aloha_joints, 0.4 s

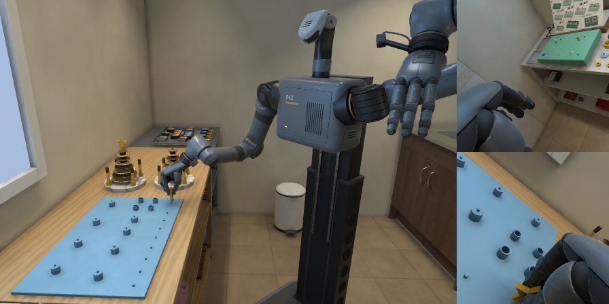R joints -8 26 -13 117 -10 -80 60, 489 -348 68, 5 -3 -100, 76 -64 6, 2, tips 16 36 123, 24 53 126, 6 55 124, -13 42 57. L joints 80 139 -62 114 -71 72 -160, 394 441 476, 0 0 -100, -94 -34 0, 96, tips 17 13 122, 29 -106 123, 6 -107 125, -18 -107 121. Torso joints 740. Base. Camera 1006 690 596, -59 -75 -30, -79 61 1
[1.398, 2.432, -1.078, 1.987, -1.245, 1.250, -2.793, 1.00, 0.017, 0.013, 0.122, 0.029, -0.106, 0.123, 0.006, -0.107, 0.125, -0.018, -0.107, 0.121, -0.144, 0.457, -0.222, 2.046, -0.181, -1.404, 1.048, 0.02, 0.016, 0.036, 0.123, 0.024, 0.053, 0.126, 0.006, 0.055, 0.124, -0.013, 0.042, 0.057, 0.740, 0.000, 0.000, 0.000]

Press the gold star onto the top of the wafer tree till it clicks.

[1.398, 2.435, -1.078, 1.990, -1.245, 1.249, -2.793, 1.00, 0.017, 0.013, 0.122, 0.029, -0.106, 0.123, 0.006, -0.107, 0.125, -0.018, -0.107, 0.121, -0.133, 0.503, -0.080, 2.234, -0.051, -1.577, 0.924, 0.00, 0.021, 0.067, 0.108, 0.022, 0.034, 0.116, 0.006, 0.042, 0.117, -0.013, 0.041, 0.058, 0.740, 0.000, 0.000, 0.000]
